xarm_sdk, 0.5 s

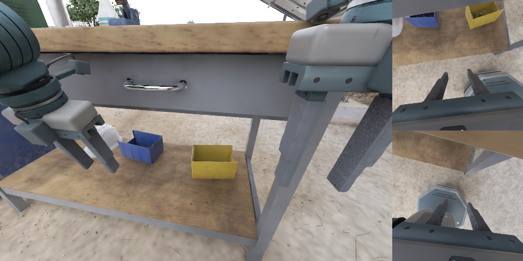R 309 -108 471, -1 0 -100, 8 -100 0, 60. L 354 290 383, 26 0 -96, 0 -100 0, 60. Head 11 29. Camera 141 18 621, 86 17 -49, 19 -98 0
right.set_servo_cartesian([309.0, -107.6, 470.7, 179.9, 0.5, 4.5])
right.set_gripper_position(398)
left.set_servo_cartesian([354.3, 290.3, 382.9, 179.9, -15.2, 0.2])
left.set_gripper_position(398)
head.move(10.9, 29.1)

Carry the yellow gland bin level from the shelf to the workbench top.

right.set_servo_cartesian([309.3, -106.8, 417.5, 179.9, 0.5, 4.5])
left.set_servo_cartesian([354.2, 290.3, 329.4, 179.9, -15.2, 0.2])
